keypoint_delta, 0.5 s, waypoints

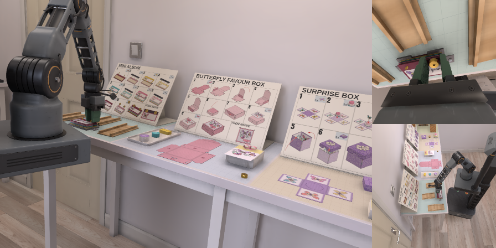R -381 316 1270, 2 100 0, 82 -2 -57, 28. Camera 356, 2 23 97, 100 -9 0

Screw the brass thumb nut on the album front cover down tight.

R500500500521499500479500500
